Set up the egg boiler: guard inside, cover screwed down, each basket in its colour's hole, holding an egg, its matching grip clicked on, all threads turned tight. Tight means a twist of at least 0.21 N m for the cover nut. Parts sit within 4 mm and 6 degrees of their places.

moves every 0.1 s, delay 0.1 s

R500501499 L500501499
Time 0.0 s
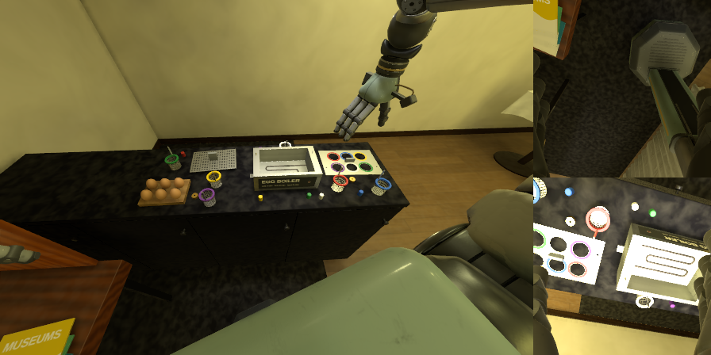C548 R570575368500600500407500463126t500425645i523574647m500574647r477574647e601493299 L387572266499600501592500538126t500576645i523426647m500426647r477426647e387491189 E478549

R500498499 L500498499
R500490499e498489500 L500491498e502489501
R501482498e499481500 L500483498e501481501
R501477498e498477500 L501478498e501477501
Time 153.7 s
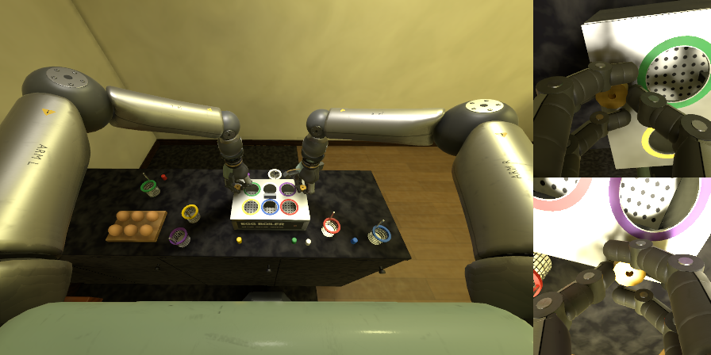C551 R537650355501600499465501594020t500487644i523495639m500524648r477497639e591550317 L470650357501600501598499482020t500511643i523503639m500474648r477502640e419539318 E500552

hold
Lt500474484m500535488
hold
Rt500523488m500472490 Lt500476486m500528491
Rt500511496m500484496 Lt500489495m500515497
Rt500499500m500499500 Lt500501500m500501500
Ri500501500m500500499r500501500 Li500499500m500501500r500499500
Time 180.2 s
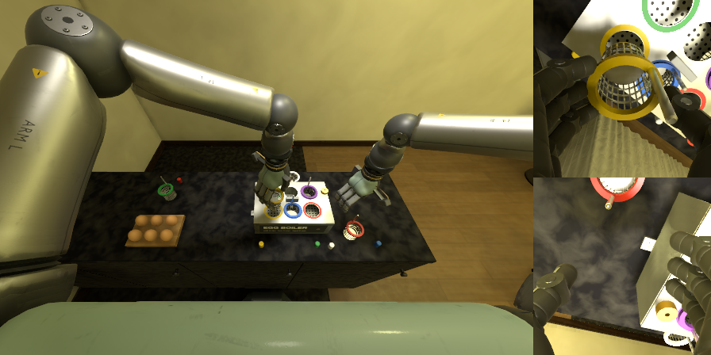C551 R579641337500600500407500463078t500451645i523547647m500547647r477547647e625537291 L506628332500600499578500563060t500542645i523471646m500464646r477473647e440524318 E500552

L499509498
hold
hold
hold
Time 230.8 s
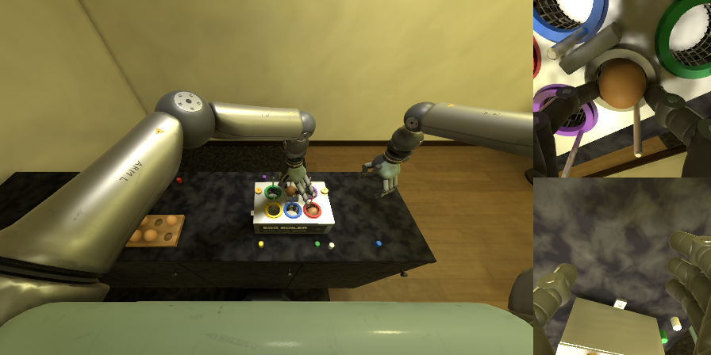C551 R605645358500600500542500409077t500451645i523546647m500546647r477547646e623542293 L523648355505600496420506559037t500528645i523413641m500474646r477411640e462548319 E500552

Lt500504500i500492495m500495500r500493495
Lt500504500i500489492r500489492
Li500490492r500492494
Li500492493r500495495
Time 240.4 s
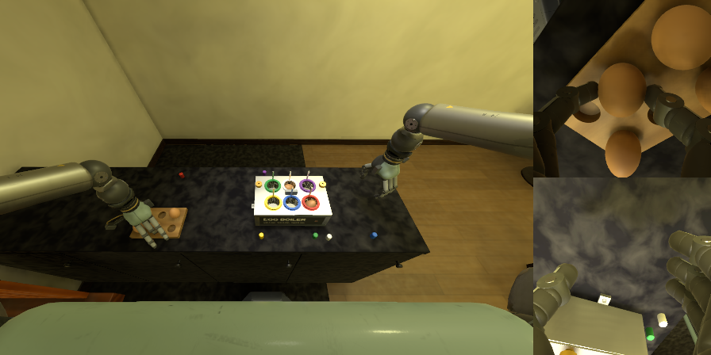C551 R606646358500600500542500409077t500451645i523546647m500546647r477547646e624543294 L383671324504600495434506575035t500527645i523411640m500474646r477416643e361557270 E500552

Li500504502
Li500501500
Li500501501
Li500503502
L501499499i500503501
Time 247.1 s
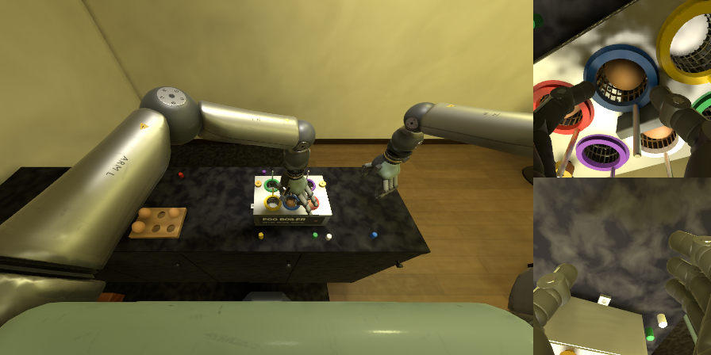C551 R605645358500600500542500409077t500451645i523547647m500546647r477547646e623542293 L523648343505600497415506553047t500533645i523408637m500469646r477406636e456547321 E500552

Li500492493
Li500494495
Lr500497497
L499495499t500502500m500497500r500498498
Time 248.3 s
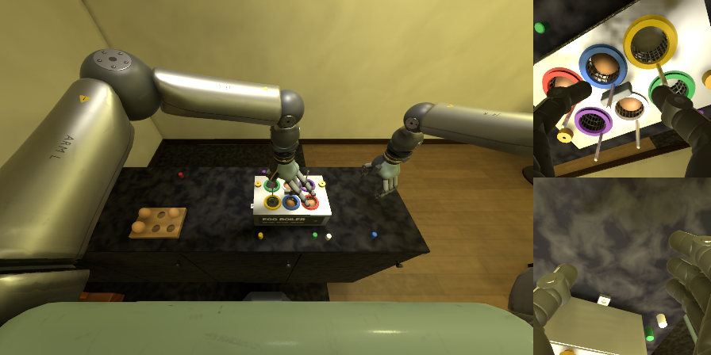C551 R605646358500600500542500409077t500451645i523546647m500546647r477547646e623542294 L507628341505600497416506553051t500535645i523397629m500466646r477397629e434533320 E500552

L447510493e456499494
L448511493e457502492
L448512492e457502489
L447512493
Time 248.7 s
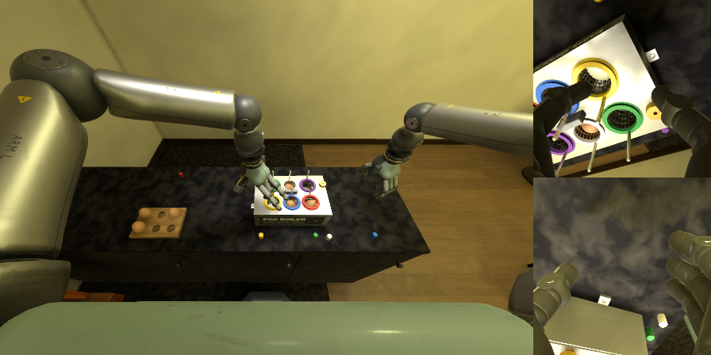C551 R606645358500600500542500409077t500451645i523547647m500546647r477547646e623543293 L485632338505600497416506553051t500535645i523397629m500466646r477397629e414533316 E500552

L448512494
L447512494
L447512493
L447512493
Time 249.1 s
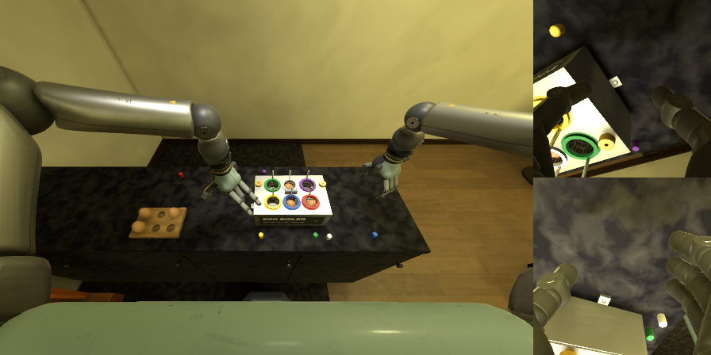C551 R606645358500600500542500409077t500451645i523547647m500546647r477547646e623542293 L462636336505600497416506553051t500535645i523397629m500466646r477397629e395536307 E500552

L448512493e465503476
L449512493e468503475
L448511494e469505473
L447512494e470505471
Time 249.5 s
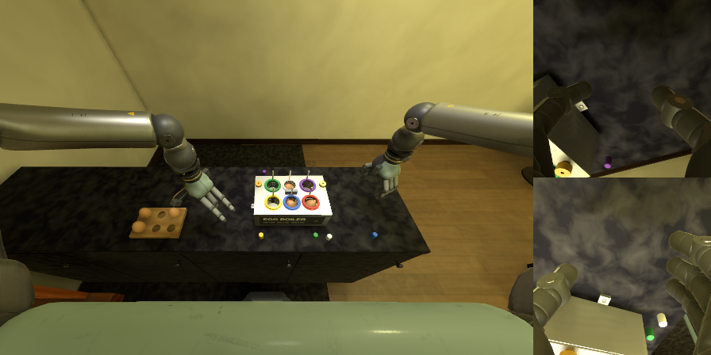C551 R606645358500600500542500409077t500451645i523547647m500546647r477547646e623543293 L439642333505600497416506553051t500535645i523397629m500466646r477397629e379539295 E500552

L447512494
L448512494
L450511494
L449511494e480513471
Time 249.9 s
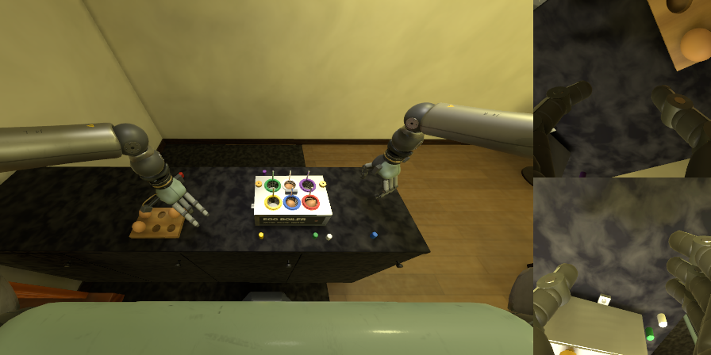C551 R606645358500600500542500409077t500451645i523547647m500546647r477547646e624543294 L416647330505600497416506553051t500535645i523397629m500466646r477397629e368543282 E500552

L448512493
L448512493501500501500
L448512494
L451512495
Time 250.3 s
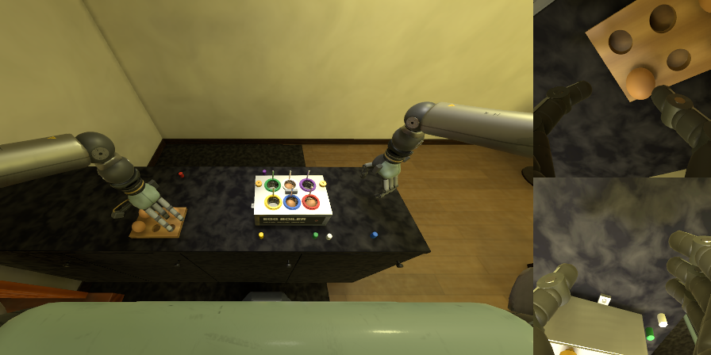C551 R606645358500600500542500409077t500451645i523546647m500546647r477547646e624542294 L393651328504600498416505553051t500535645i523397629m500466646r477397629e361548269 E500552

L452511495
L460509495
L470507496
L479505497
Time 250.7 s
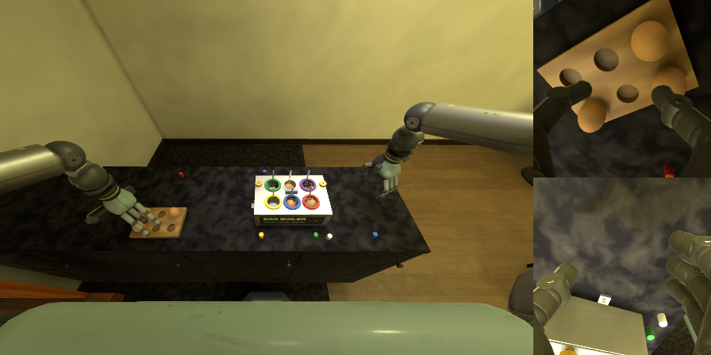C551 R606645358500600500542500409077t500451645i523547647m500546647r477547646e624542294 L373656325504600497416505553051t500535645i523397629m500466646r477397629e358550263 E500552

L486503498
L492502498
hold
hold
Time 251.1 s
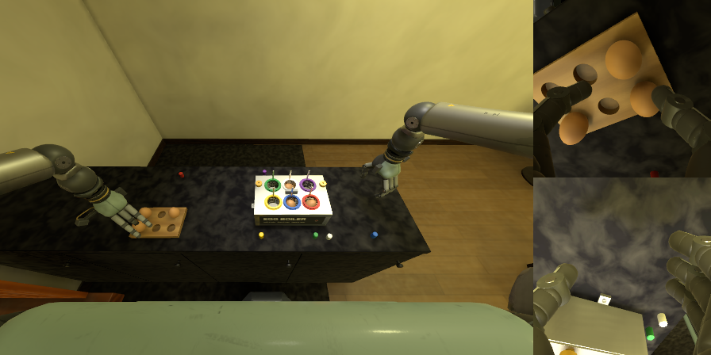C551 R606645358500600500542500409077t500451645i523546647m500546647r477547646e624542294 L368657325504600497416505553051t500535645i523397629m500466646r477397629e358551262 E500552

hold
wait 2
L502500500
hold
hold
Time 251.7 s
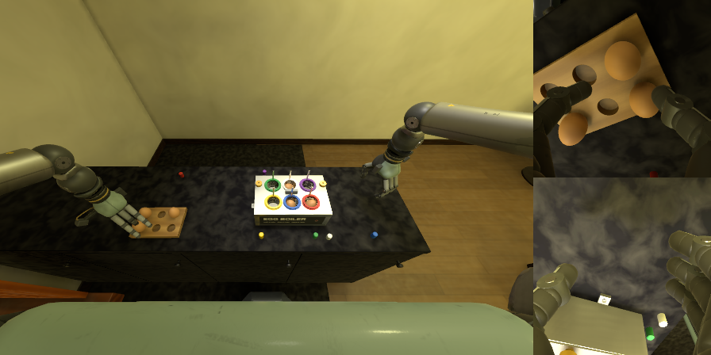C551 R606645358500600500542500409077t500451645i523546647m500546647r477547646e624542294 L368657325504600498416505553051t500535645i523397629m500466646r477397629e358550262 E500552

hold
L500508496
L499516494
Re498499503 L499523495e501510504
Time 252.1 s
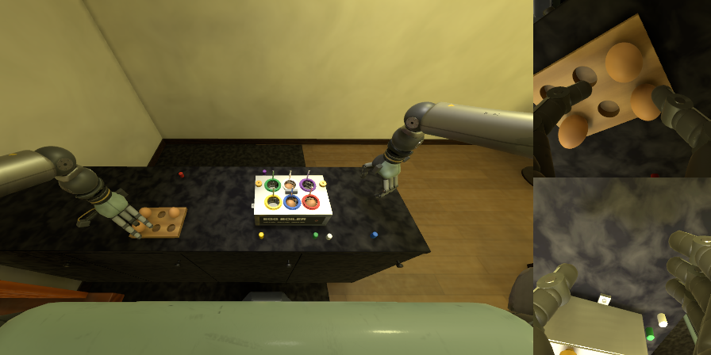C551 R606645358500600500542500409077t500451645i523546647m500546647r477547646e624542294 L368660324504600497415505553051t500535645i523397629m500466646r477397629e358551262 E500552

L500526497t500499500m500501500
L501523498t500495500m500505500
L501516500
L500509499t500495500m500505500
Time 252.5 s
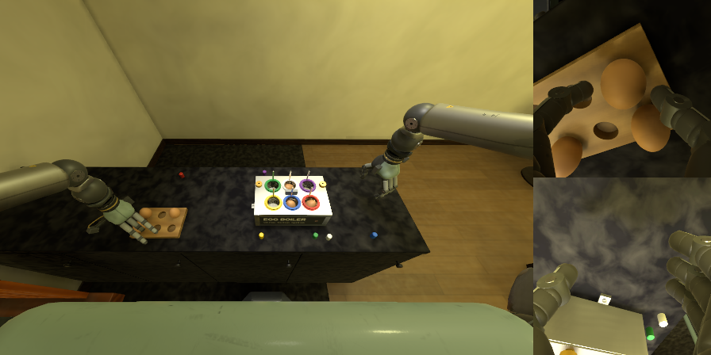C551 R606646358500600500542500409077t500451645i523546647m500546647r477547646e624543294 L368670323504600497416505553045t500532645i523397629m500469646r477397629e359556265 E500552

Lt500495500m500505500
Lt500495500m500505500
Lt500495500m500505500
L501500499t500501500m500501500
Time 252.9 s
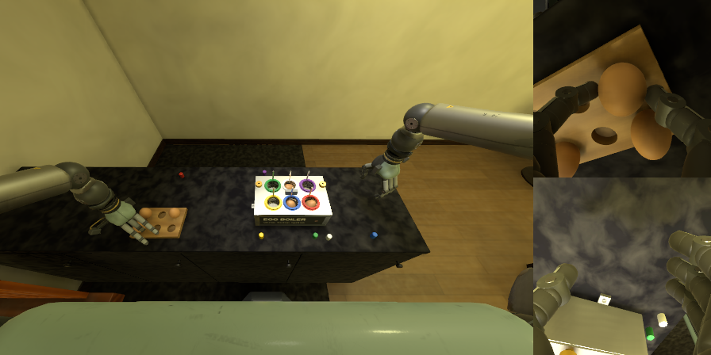C551 R606646358500600500542500409077t500451645i523547647m500546647r477547646e624543294 L368671324504600498416504553037t500528645i523397629m500474647r477397629e359556265 E500552

Lt500497499i500501501m500504499r500501501
Lt500494498i500505504m500509497r500505504
Lt500491497i500506505m500513496r500506505
Lt500491498i500506505r500506505
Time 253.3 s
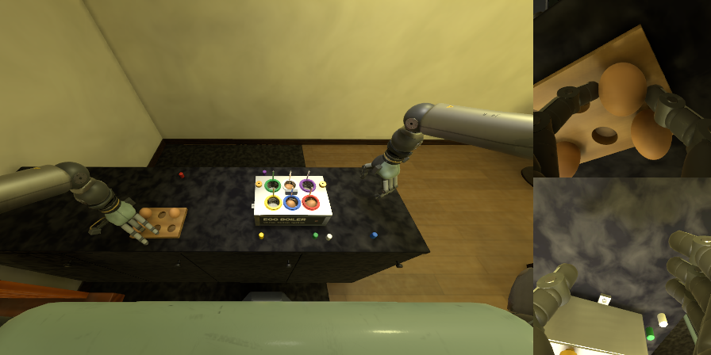C551 R606646358500600500542500409077t500451645i523546647m500546647r477547646e624543294 L368671323504600498416505553035t500528644i523401632m500475646r477401632e359556265 E500552

Li500506505r500506505
Li500506505r500506505
Li500507505r500507505
L501498499i500507504r500507504
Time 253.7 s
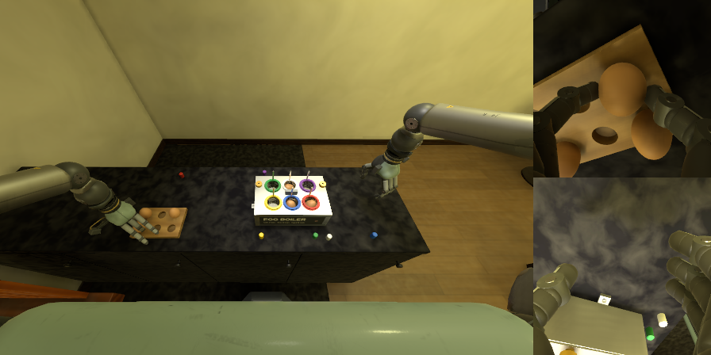C551 R606646358500600500542500409077t500451645i523547647m500546647r477547646e624543294 L368671323504600498416505553034t500527644i523408638m500475646r477408638e359556265 E500552

L504490500
L509481500i500505503r500505503
L524479502i500507504r500507504
L540480503
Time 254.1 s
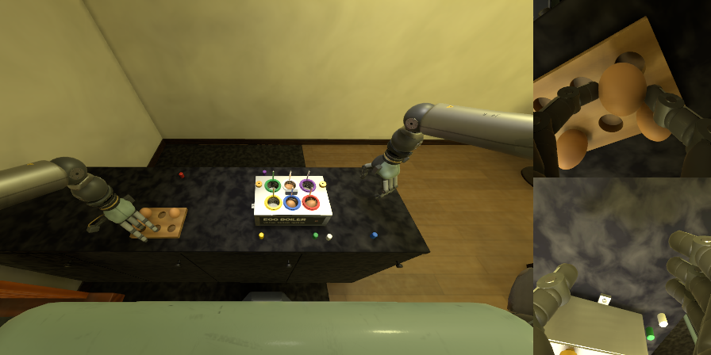C551 R606646358500600500542500409077t500451645i523547647m500546647r477547646e624543294 L373664324504600498415504553034t500527645i523415642m500475646r477415642e359555264 E500552

L550483505
L553486506e508493522
L554488506e512494526
L552488505e514493527
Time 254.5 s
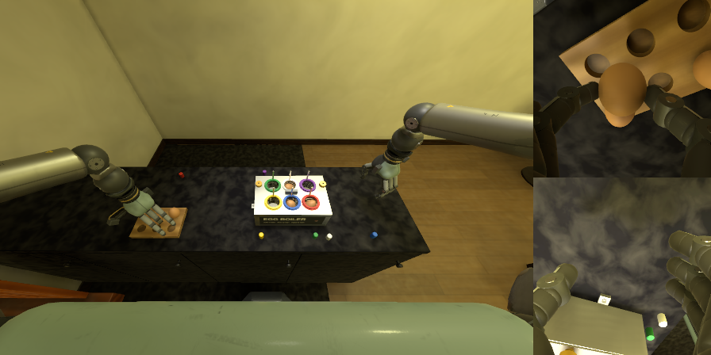C551 R606645358500600500542500409077t500451645i523547647m500546647r477547646e624543294 L396657328504600498415504553034t500527645i523419644m500475646r477419644e362552271 E500552

L553489504
L553488505
L552489505500501500500
L552489505
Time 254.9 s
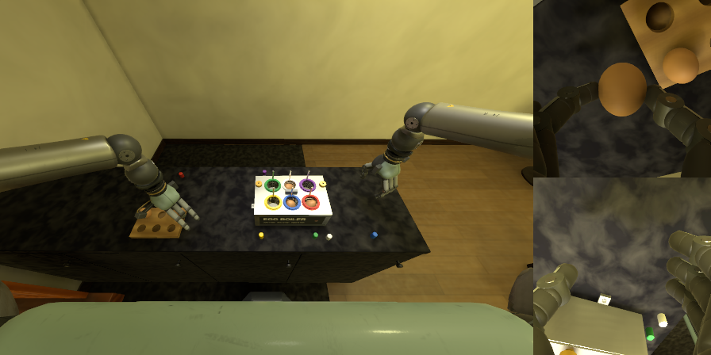C551 R606645358500600500542500409077t500451645i523546647m500546647r477547646e624543294 L419652331503600498416504554034t500527645i523419644m500475646r477419644e369550285 E500552

L552489505
L553488506e531493534
L553488505e536492534
L553488505e537489532
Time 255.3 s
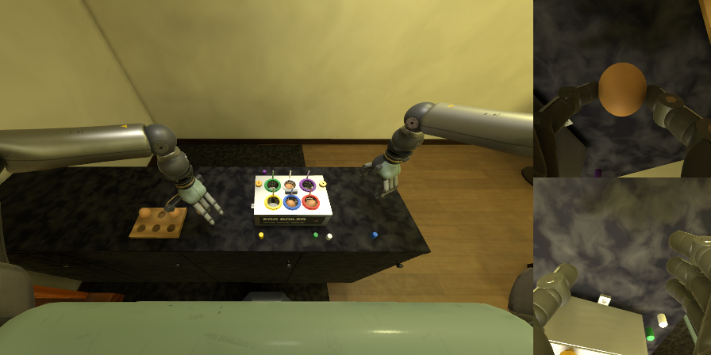C551 R606645358500600500542500409077t500451645i523547647m500546647r477547646e624543293 L443646333503600498416504554034t500527645i523419644m500475646r477419644e382548300 E500552

L553489505e543483531
L552488506e545484528
L551488506e545491524
L552488506500501499500e546493521
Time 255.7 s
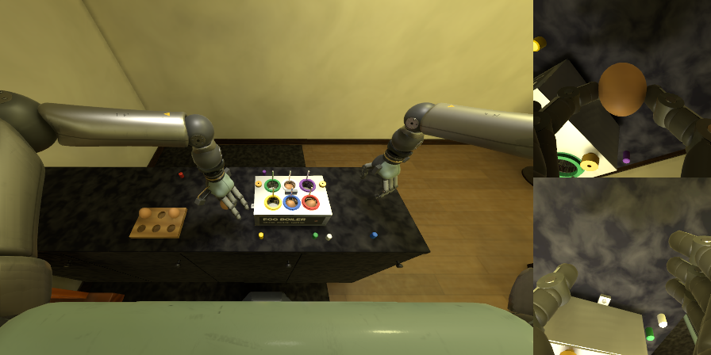C551 R606646358500600500542500409077t500451645i523546647m500546647r477547646e623543293 L467641337503600498416504554034t500527645i523419644m500475646r477419644e401542312 E500552

L551489505e548483517
L551488505e551482514
L550488505
L548490505
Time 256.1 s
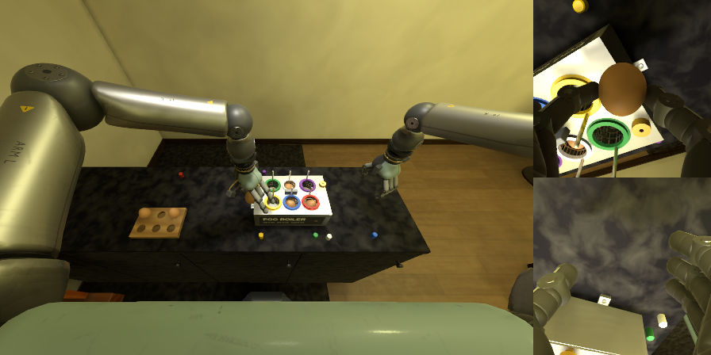C551 R606645358500600500542500409077t500451645i523546647m500546647r477547646e623543293 L490635340504600497416505555034t500527645i523419644m500475646r477419644e422537319 E500552

L540491504
L529494503
L519496502
L511497500
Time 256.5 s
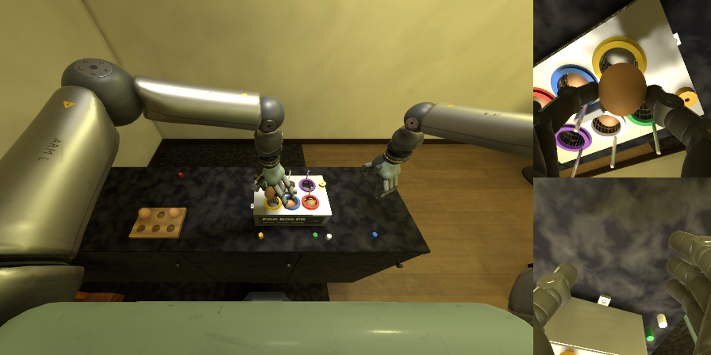C551 R605645358500600500542500409077t500451645i523546647m500546647r477547646e623543293 L504632342504600497416505555034t500527645i523419644m500475646r477419644e435536321 E500552

L504499499
L500500499
hold
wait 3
L497501498
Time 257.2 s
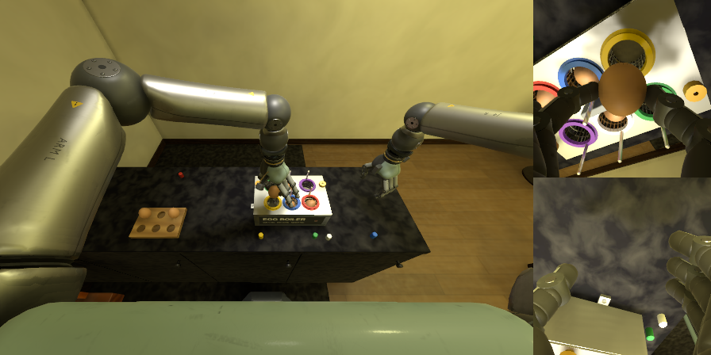C551 R606645358500600500542500409077t500451645i523547647m500546647r477547646e623543293 L506632342504600498416505555034t500527645i523419644m500475646r477419644e436536321 E500552

L497501498500500501500
hold
L499500499
hold
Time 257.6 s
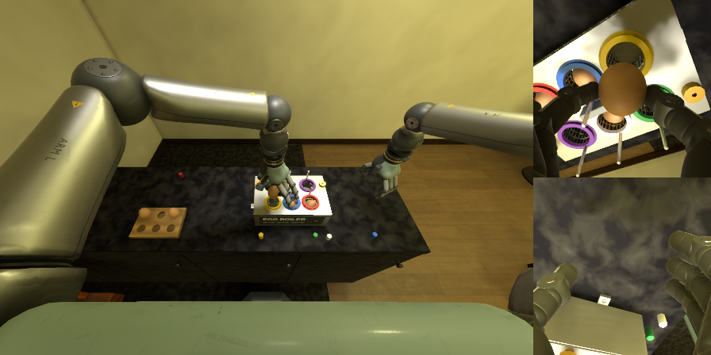C551 R606645358500600500542500409077t500451645i523547647m500546647r477547646e623543293 L505632342503600497416504555034t500527645i523419644m500475646r477419644e437536321 E500552

L498501499
L498509500
L497519502
L498528501
L499531500e506514502
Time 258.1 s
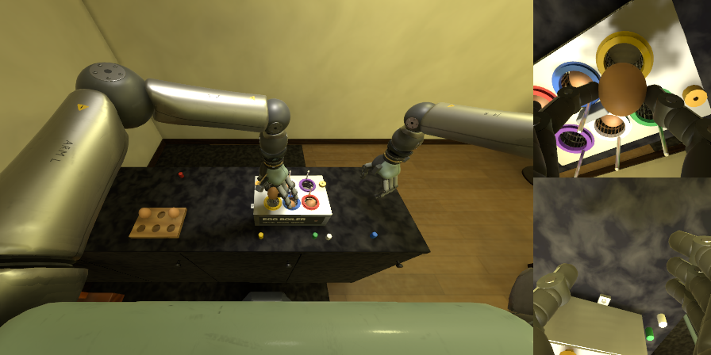C551 R606645358500600500542500409077t500451645i523547647m500546647r477547646e623543293 L505638343503600497416504555034t500527645i523419644m500475646r477419644e438541322 E500552

L499527499
L499519499501500499500
L499510498
hold
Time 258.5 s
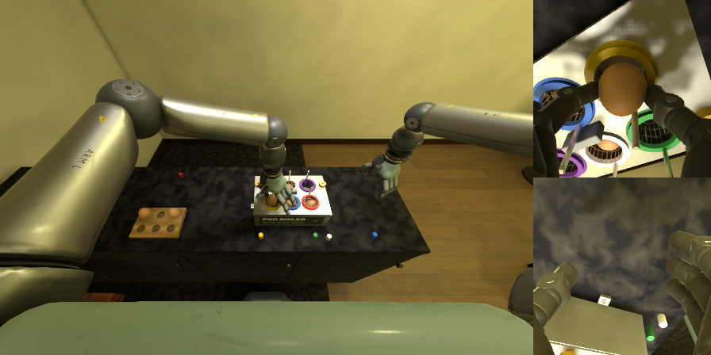C551 R606645358500600500542500409077t500451645i523547647m500546647r477547646e623543293 L504648343504600498416504555034t500527645i523419644m500475646r477419644e438545322 E500552

hold
Lt500493498i500501500m500509498r500501500
R499500499 Lt500497499m500504499
Lt500501500i500499500m500499500r500499500
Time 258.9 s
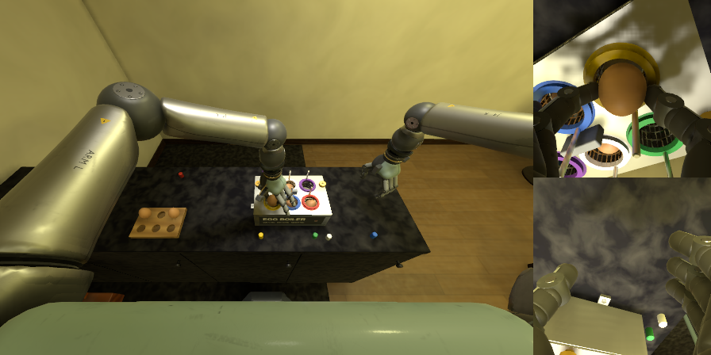C551 R606645358500600500542500409077t500451645i523547647m500546647r477547646e623543293 L505648343504600498416504555035t500527645i523420644m500475646r477420644e438545322 E500552

Li500499500r500499500
Lt500501500
Lt500501500m500499500
Lt500505500i500490494m500496500r500490494
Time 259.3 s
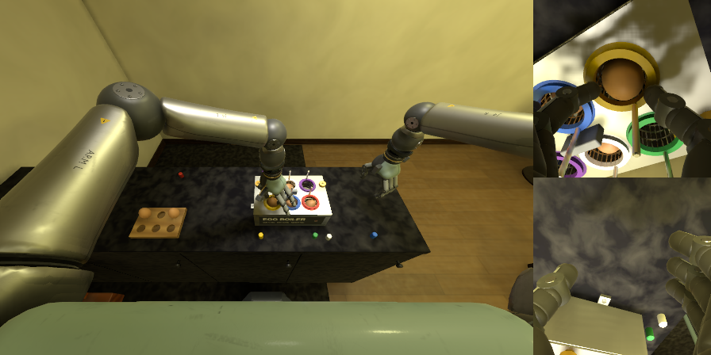C551 R606645358500600500542500409077t500451645i523546647m500546647r477547646e623543293 L505648343504600498416504555037t500528645i523419644m500474646r477419644e438545322 E500552

Li500488492m500495500r500485490
Li500487492r500484489
Li500488491r500488491
Li500490492r500492494
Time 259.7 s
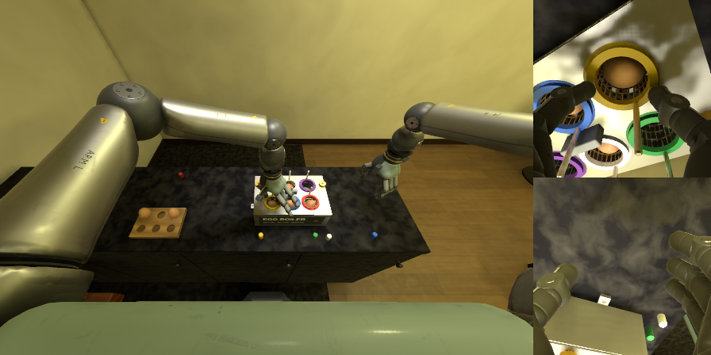C551 R606645358500600500542500409077t500451645i523547647m500546647r477547646e623543293 L505648343504600498416504555046t500532645i523404635m500469646r477403634e438545322 E500552

Li500495496r500495496
hold
Lr500499499
Li500496497r500498498
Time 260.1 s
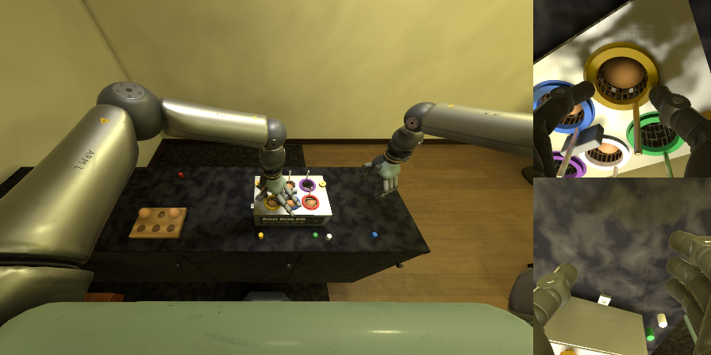C551 R606645358500600500542500409077t500451645i523546647m500546647r477547646e623543293 L505648343504600498416504555046t500533645i523400632m500469646r477399631e438545322 E500552

L498500499t500502500m500498500
L493494499t500503500m500497500
L486488499
L471490498
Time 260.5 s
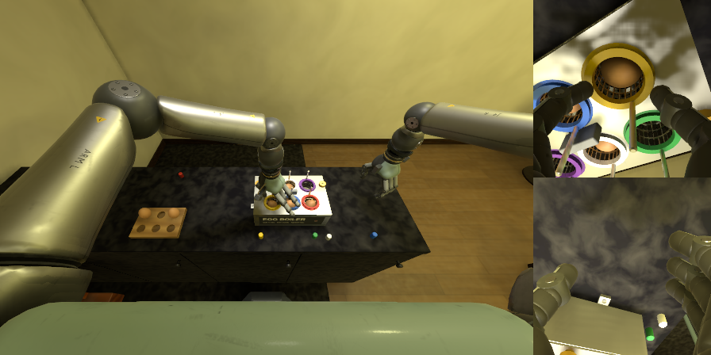C551 R605645358500600500542500409077t500451645i523547647m500546647r477547646e623543293 L502645343504600498416504555050t500535644i523398629m500467646r477399631e435544322 E500552

L457496498
L449502498
L447505497499501500500
L446506497e459496488
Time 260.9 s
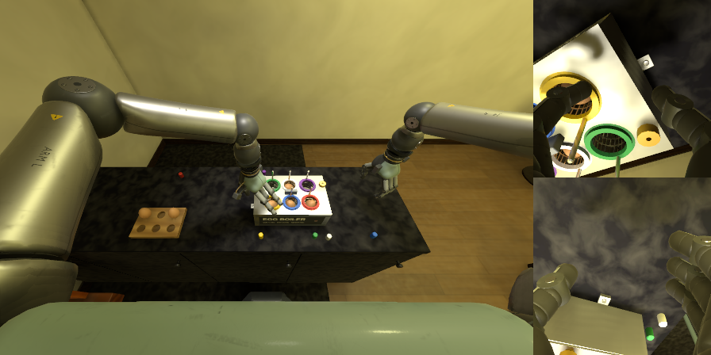C551 R606645358500600500542500409077t500451645i523546647m500546647r477547646e623543293 L481645342504600498417505555051t500535644i523397629m500466646r477399631e416543318 E500552

L448506498e461495486
L446506498e459497483
L446506497e460499481
L445506498e462499479
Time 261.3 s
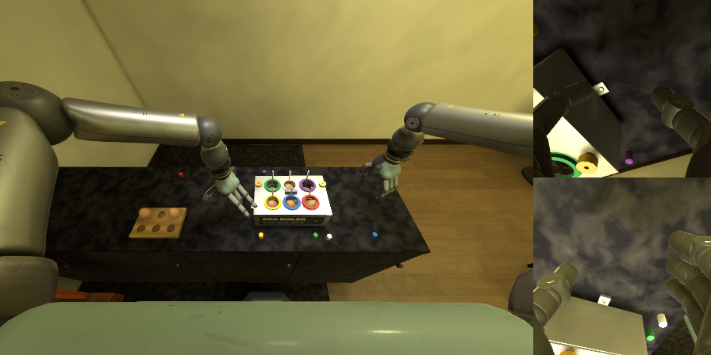C551 R606646358500600500542500409077t500451645i523546647m500546647r477547646e623543293 L458648341504600497417505555052t500535644i523397629m500466646r477399631e398542310 E500552

L446506498e465499478
L447506498500501500500e467501477
L448506498e471500477
L448507498e474499477
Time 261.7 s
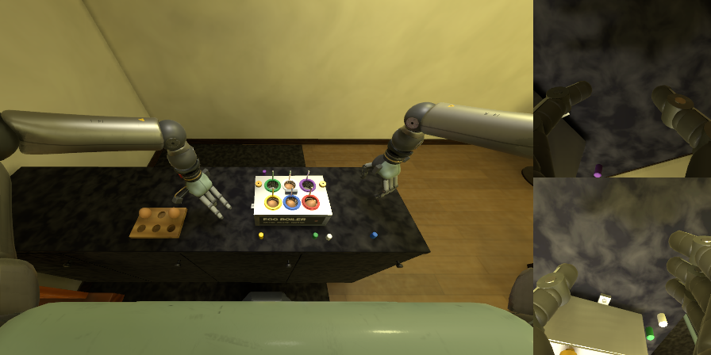C551 R606645358500600500542500409077t500451645i523547647m500546647r477547646e624543293 L435650341504600497417505556052t500535644i523397629m500466646r477399631e383542300 E500552

L447506498e472506474
L448506498e475511475
L447507498
L446506499
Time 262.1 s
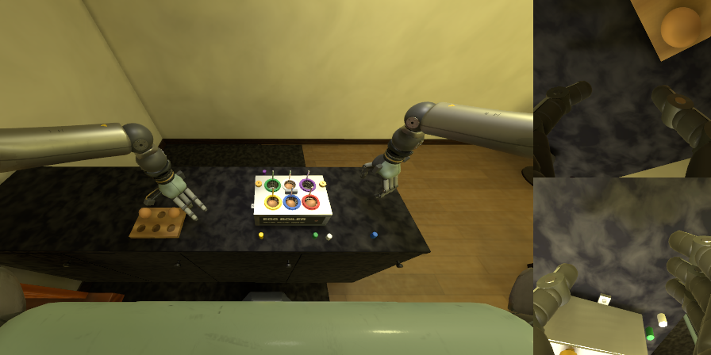C551 R606645358500600500542500409077t500451645i523546647m500546647r477547646e624543293 L411652340504600497417505556052t500535644i523397629m500466646r477399631e372545288 E500552

L447506499501501500500
L449506499e487509481
L447506498
L448506497
